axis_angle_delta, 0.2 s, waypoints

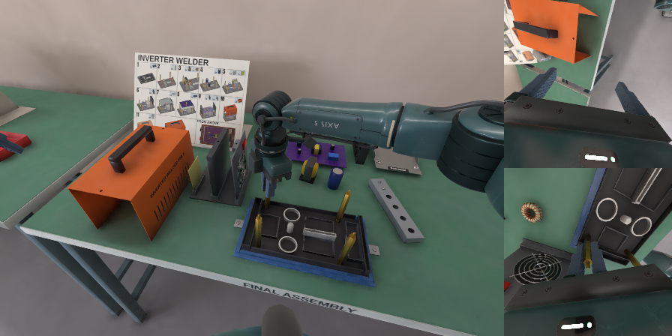R 516 10 885, 0 0 -100, -88 -48 0, 13. L 308 407 1067, 43 -1 -90, -89 17 -42, 110. Base. Head 6 41. Camera 113 9 1297, 75 8 -65, 10 -99 0

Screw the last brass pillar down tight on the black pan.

right position: 0.0 0.0 0.0; rotation: -0.01 0.00 -1.00 27.7; gripper: 0.9
left position: 0.0 0.0 0.0
base: 0.0 0.0 0.0
